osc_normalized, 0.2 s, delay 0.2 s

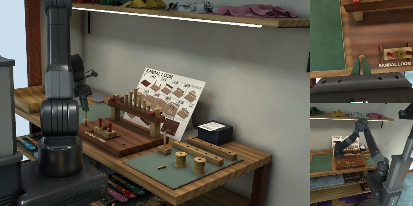R 414 401 117, 26 -1 -97, 0 -100 1, 7. Base. Camera -524 -1056 626, 66 70 -26, 73 -68 5

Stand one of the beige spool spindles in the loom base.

[-0.007, -0.006, 0.001, 0.004, 0.001, 0.000, 1.00, 0.000, 0.000, 0.000]
